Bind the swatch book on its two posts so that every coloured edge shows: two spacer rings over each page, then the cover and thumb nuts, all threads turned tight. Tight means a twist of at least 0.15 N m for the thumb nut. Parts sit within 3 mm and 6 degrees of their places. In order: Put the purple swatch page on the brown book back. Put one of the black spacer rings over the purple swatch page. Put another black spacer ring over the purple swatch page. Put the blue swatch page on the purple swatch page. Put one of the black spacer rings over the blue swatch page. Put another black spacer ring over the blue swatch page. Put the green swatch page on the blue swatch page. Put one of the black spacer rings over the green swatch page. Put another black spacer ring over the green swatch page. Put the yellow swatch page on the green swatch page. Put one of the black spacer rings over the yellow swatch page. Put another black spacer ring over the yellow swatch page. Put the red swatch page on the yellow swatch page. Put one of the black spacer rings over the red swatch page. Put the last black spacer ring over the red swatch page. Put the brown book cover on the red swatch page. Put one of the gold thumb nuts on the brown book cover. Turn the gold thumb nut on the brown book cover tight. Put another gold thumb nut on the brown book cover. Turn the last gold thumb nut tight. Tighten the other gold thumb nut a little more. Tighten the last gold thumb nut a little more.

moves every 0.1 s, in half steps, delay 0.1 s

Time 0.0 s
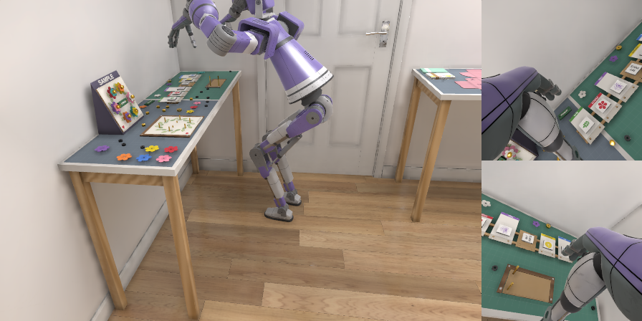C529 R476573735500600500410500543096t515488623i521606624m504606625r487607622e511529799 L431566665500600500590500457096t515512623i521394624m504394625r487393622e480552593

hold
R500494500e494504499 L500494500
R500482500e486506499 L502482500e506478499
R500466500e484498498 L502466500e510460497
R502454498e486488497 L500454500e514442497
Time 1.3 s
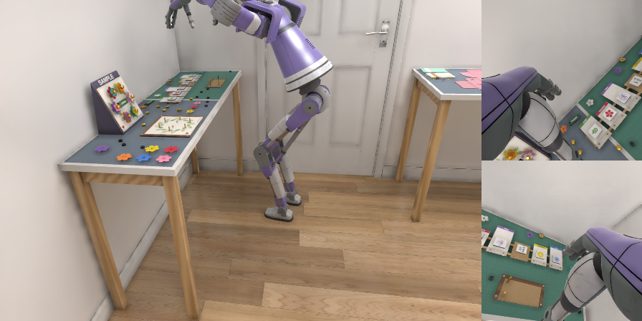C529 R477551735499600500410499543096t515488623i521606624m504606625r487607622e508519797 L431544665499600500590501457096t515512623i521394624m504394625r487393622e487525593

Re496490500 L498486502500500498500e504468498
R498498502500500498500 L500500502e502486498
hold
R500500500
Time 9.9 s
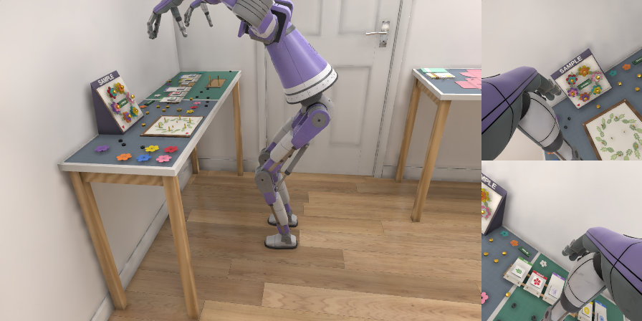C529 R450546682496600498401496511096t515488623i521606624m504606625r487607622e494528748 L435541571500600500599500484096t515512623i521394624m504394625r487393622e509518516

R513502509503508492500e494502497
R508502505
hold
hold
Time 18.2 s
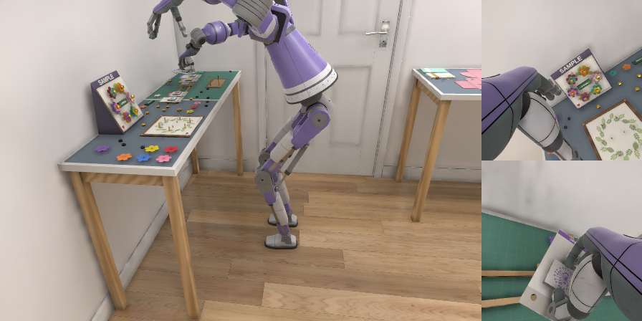C529 R421612729500600500424500565022t517521607i517571607m506545563r490542556e503559754 L435541571500600500599500484096t515512623i521394624m504394625r487393622e509518516

R536500546500538500500
R538500544500538500500
R542500544500540498500
R544500541500540498500
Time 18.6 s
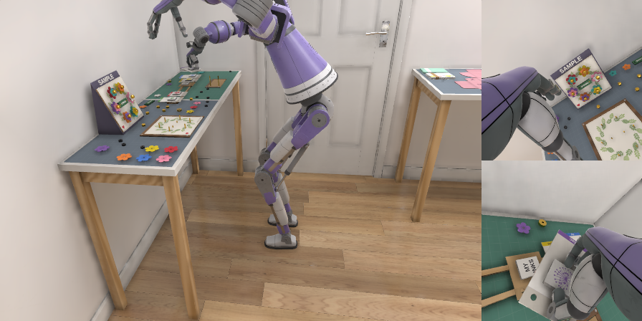C529 R429612739500600500445500583022t517521607i517571607m506545563r490543556e508559756 L435541571500600500599500484096t515512623i521394624m504394625r487393622e509518516

R546500537500540500500
R551502531502540500500
R554502524500538498500e519492508
R557500514500538498500e517490508
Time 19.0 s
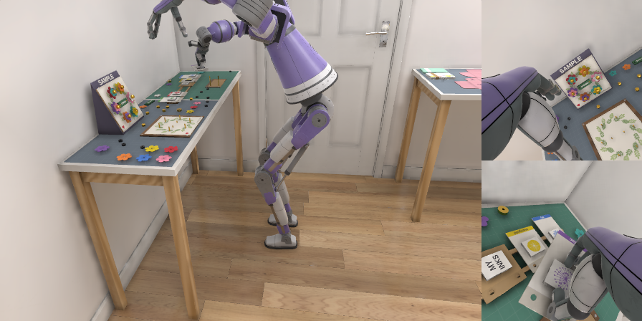C529 R439612746500600500471500596022t517521607i517571607m506545563r490543556e512559757 L435541571500600500599500484096t515512623i521394624m504394625r487393622e509518516

R558498504500538498500
R559502492500540498500
R558504486500540500500
R556510484500536500500
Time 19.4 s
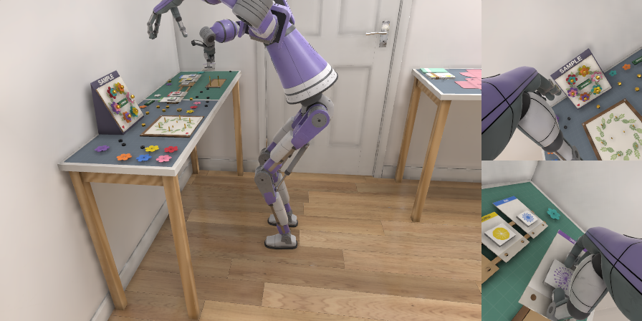C529 R451612746500600500499500600022t517521607i517571607m506545563r490543556e516558759 L435541571500600500599500484096t515512623i521394624m504394625r487393622e509518516

R548520485500526498500
R535524490500516498500
R519516494
hold
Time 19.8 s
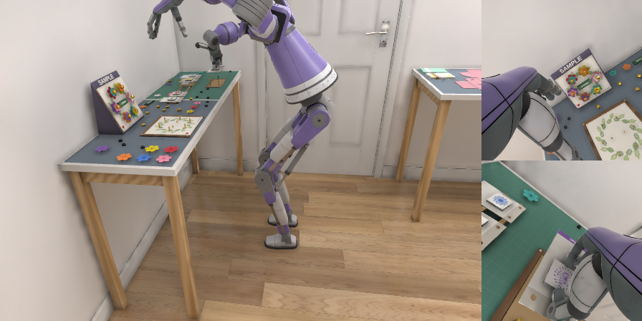C529 R460616744500600500516500599022t517521607i517571607m506545563r490543556e518559759 L435541571500600500599500484096t515512623i521394624m504394625r487393622e509518516

R500500500
hold
Re498492502
Re492480501
Re492470503
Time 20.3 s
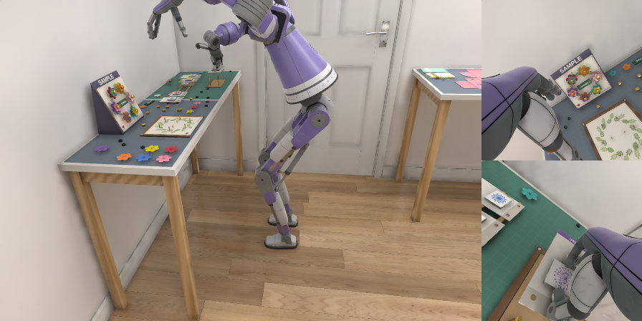C529 R460616744500600500515500599022t517521607i517571607m506545563r490543556e518559759 L435541571500600500599500484096t515512623i521394624m504394625r487393622e509518517

Re492468503
Re492466503
Re488464501
Re490464501
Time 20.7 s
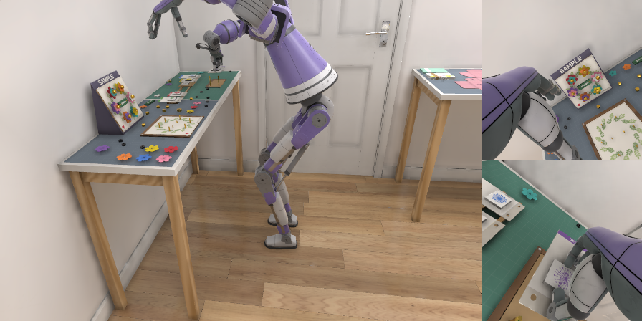C529 R460617744500600500515500599022t517521607i517571607m506545563r490543556e516553760 L435541571500600500599500484096t515512623i521394624m504394625r487393622e509518516

Re488466499
Re488462499
Re486464497
Re484464494
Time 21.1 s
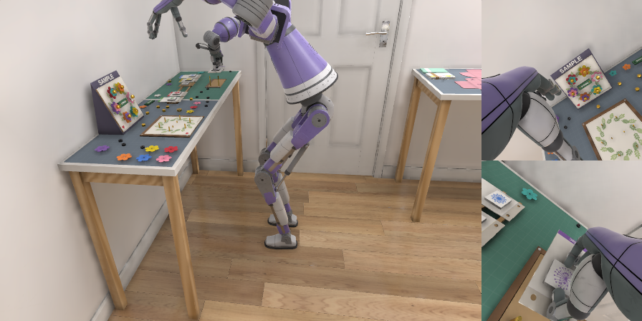C529 R460617744500600500515500599022t517521607i517571607m506545563r490543556e514545760 L435541571500600500599500484096t515512623i521394624m504394625r487393622e509518516

Rt499507498e481458492
R500498502e481454492
Re481454488 Le500500500
Re478452484
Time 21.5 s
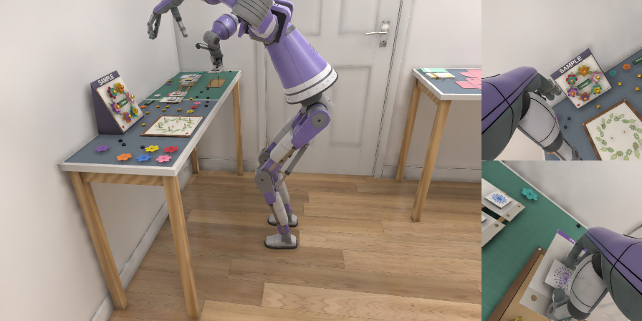C529 R460617743500600500515500599022t516521607i517572608m506545563r490543556e510536758 L435541571500600500599500484096t515512623i521394624m504394625r487393622e509518516

Re481460486
hold
hold
hold
